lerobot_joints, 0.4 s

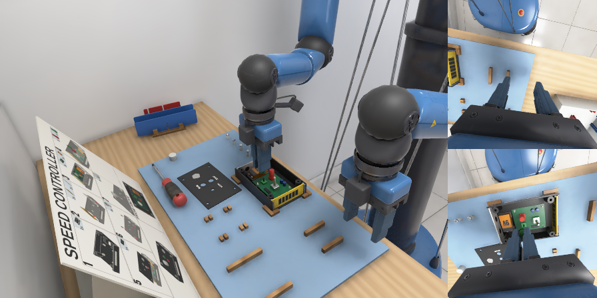R joints -26 4 105 0 -109 26, 417 -51 78, 0 0 -100, 0 100 0, 10. L joints 0 -5 118 0 -113 0, 389 215 95, 0 0 -100, 0 100 0, 50. Torso joints 730. Camera 774 460 566, -37 -73 -57, -85 52 -10
{"right_j1.pos": -26.1, "right_j2.pos": 4.1, "right_j3.pos": 104.7, "right_j4.pos": -0.2, "right_j5.pos": -108.8, "right_j6.pos": 26.1, "right_grip.pos": 11, "left_j1.pos": 0.0, "left_j2.pos": -5.4, "left_j3.pos": 118.3, "left_j4.pos": 0.2, "left_j5.pos": -113.0, "left_j6.pos": 0.1, "left_grip.pos": 53, "t1.pos": 729.7}

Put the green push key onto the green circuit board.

{"right_j1.pos": -26.7, "right_j2.pos": 3.9, "right_j3.pos": 102.6, "right_j4.pos": -0.2, "right_j5.pos": -106.6, "right_j6.pos": 26.8, "right_grip.pos": 0, "left_j1.pos": 0.0, "left_j2.pos": -5.5, "left_j3.pos": 118.3, "left_j4.pos": 0.2, "left_j5.pos": -112.9, "left_j6.pos": 0.1, "left_grip.pos": 53, "t1.pos": 729.7}
